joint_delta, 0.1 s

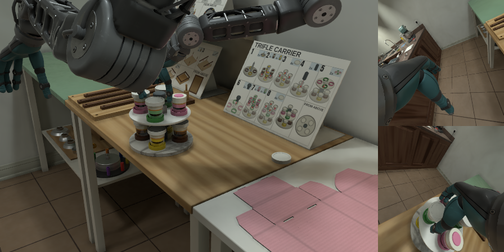R joints 12 32 -41 94 8 -54 42, 515 -187 184, 0 0 -100, 100 6 0, 77, tips 15 1 124, 24 93 126, 6 93 125, -10 40 61. L joints 28 15 -32 82 9 -66 31, 632 148 282, 0 0 -100, -100 0 0, 96, tips 15 12 123, 21 -106 124, 4 -106 125, -13 -107 122. Torso joints 768. Base. Camera -106 683 551, 46 -79 -40, -87 -50 -1

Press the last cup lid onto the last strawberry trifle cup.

R451524522589451428585501t500499500i500501500m500500500r500500504 L500500500501500499500500 T499
